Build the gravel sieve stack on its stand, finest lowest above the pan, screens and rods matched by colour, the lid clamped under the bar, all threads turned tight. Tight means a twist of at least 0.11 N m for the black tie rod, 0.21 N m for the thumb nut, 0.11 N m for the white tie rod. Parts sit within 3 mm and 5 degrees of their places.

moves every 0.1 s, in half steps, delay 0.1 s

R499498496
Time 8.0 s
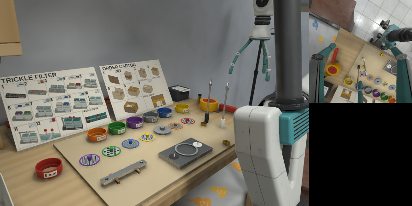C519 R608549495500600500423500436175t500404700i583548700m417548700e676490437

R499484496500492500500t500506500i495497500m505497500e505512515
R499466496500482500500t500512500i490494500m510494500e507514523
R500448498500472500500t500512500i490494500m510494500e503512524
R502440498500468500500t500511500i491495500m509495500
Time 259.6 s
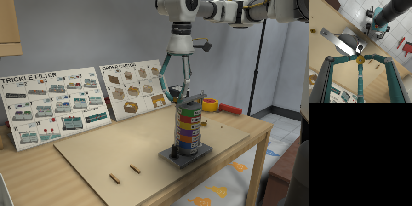C519 R518557426500600500435500424022t500482698i515510698m485509699e583488485

Rt500518494i477485490m524483489
Rt500513496i482488493m518487492
R503496497500498500500t500504499i494496498m506496498
R503496497500488500500t500499500i501500500m499500500
R503496497500452500500t500499500i501501500m499501500
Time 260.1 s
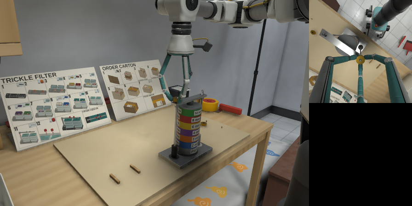C519 R518557426500600500433500425023t500482698i515510699m485509699e583488485

R502498498500412500500t500498500i501500500m499501500
R502498498500380500500t500498500i502500500m499501500
R502498498500366500500t500498500e511492502
R502498498500362500500
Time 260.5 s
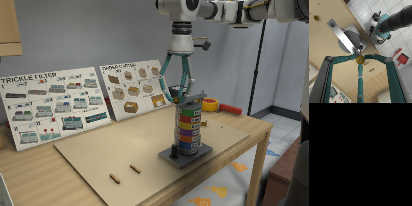C519 R518557427500600500466500406028t500479698i517512699m482510699e584488485

R501496496500360500500t500501500
R501496496500360500500t500501500
R501498496500360500500t500500501i501500500m499501500
R501498496500360500500t500498501i502500500m498501500
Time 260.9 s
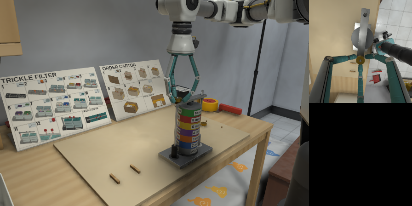C519 R518557427500600500540500409030t500479698i518512699m481511699e584487486

R502498498500358500500
R502498498500358500500e511492502
R502498498500358502500t500499500i501500500
R502498498500360502500t500498500
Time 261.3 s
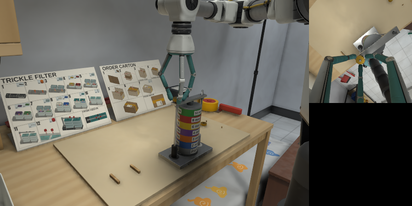C519 R518557426500600500593500463033t500477699i520512699m480512699e583487485

R501498496500360500500i501500500
R501498496500360500500
R499498496500360500500
R499498496500358500500
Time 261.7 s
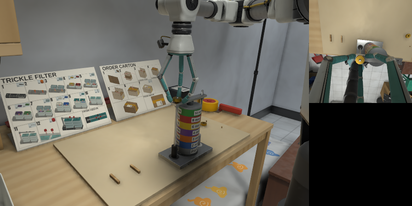C519 R518557426500600500592500539035t500476699i521512699m479512699e583487485

R502498498500358500500
R502498498500358500500e511492502
R502498498500360500500
R502496498500360500500
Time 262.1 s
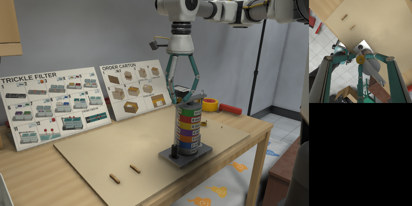C519 R518557426500600500538500593035t500476699i521512699m479512699e583487485

R501496496500360500500
R501496496500360500500
R501498496500360500500
R502498498500360500500
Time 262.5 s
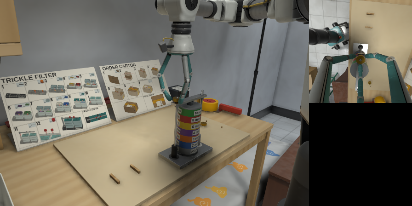C519 R518557426500600500462500593035t500476699i521512699m479512699e583487485

R502498498500358500500e513496501
R502498498500358500500
R502498498500358500500t500502500i498499500m502499500
R501498496500360500500t500504500i496498500m504498500
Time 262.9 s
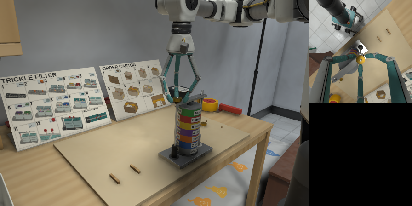C519 R518556427500600500408500539035t500476699i521512699m479512699e583486485

R501498496500368500500t500504500
R501498496500404500500t500504500i496498500m504498500
R502498498500456500500t500502499i497497499m503498499
R502498498500526500500t500511497i486491495m514492495e511492502
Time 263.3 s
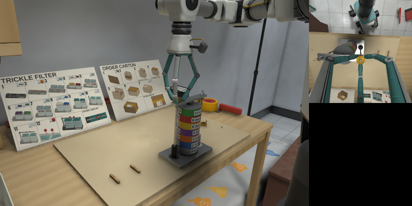C519 R518557426500600500405500469027t500480699i517511699m483510699e583487485

R502498498500586500500t500518493i477486490m524487490
R502498498500626500500t500518494i476486490m525486490
R502496498500642500500t500515495i476490491m521486491
R501496496500648500500i476491491
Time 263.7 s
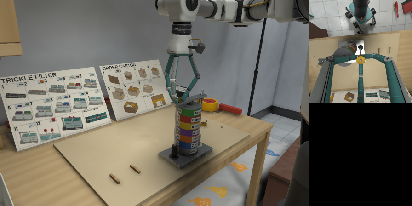C519 R518557427500600500400500497023t500483698i517507699m486510699e583486485

R501496496500648500500t500514495i476492491m519485491
R502496498500648500500i476492491
R502496498500648500500i477492491e510496500
R502496498500650500500i476492491
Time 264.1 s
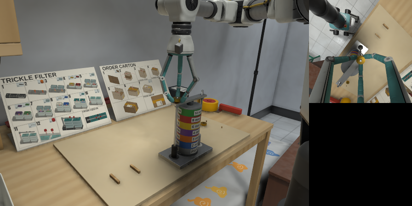C519 R518557426500600500429500571023t500482698i516508699m485509699e583487485

R502496498500650500500t500516494i474491490m522485490
R502496498500650500500t500520493i470489488m526483488
R502496498500650500500
R502496498500650500500t500521492i468488486m528481486
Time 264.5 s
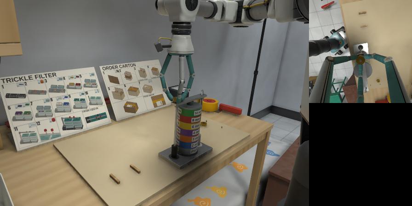C519 R518557426500600499504501600023t500482698i516508699m485509699e584487485

R502496498500648500500t500524491i465487485m531480484e510498500
R503496497500648500500i466487485
R503496497500648500500
R503496497500650500500t500523491i467487485
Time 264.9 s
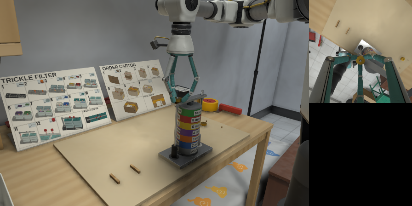C519 R518557427500600499576501565022t500483698i515508698m484508699e584487485

R503496497500650500500e508494500
R503496495500650500500
R503496495500650500500
R501496496500650500500i466487484m533480483
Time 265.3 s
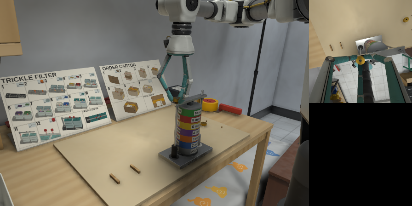C519 R518557427500600500599500488022t500483698i515508698m484508699e584487486

R502496498500650500500
R501496496500648500500
R502496498500642500500i463490484m531476483
R503496495500604500500i461494484m529472483e508498500
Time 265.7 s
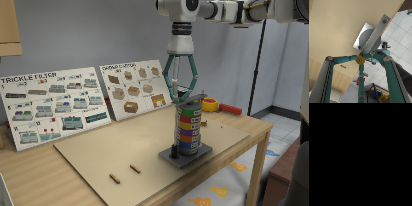C519 R518557427499600500559500419022t500484697i517504698m487513698e584488485

Rt500522492i459497484m527468483
R503496495i458499484m525466482
Ri459501484m523465483
R503496495500504500500i459503484m522464483
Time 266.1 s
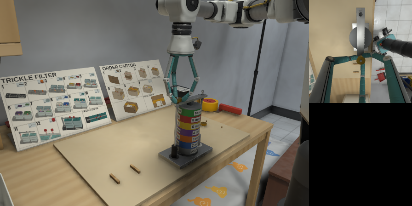C519 R518557427499600500519500402022t500484697i518502698m490515698e584487485

hold
Rt501521493i458505485m521462483
hold
Rt500511497i478500494m515483493
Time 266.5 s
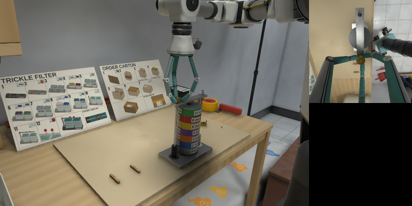C519 R518557427499600500518500402022t500484697i517503698m488514698e584487485

R501496496500500500500t500501500i500499500m501501500
Rt500499500i501500500m500501500
R501496496500498500500i501501500m499501500
R501486496t500499499i501502499m498500499
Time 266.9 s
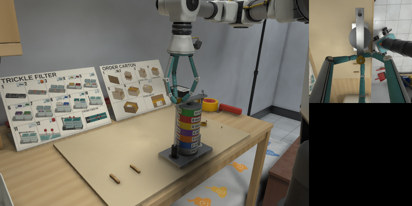C519 R518557427499600500518500402026t500482698i519502699m488516699e584487485

R502466498t500498499i502502499m498501499
R505456511500492500500t500492500i506508500m492501500
R508460535500480500500t500490502i505508501m491500501
R513478559500466500500t500494502i503507501m492499501
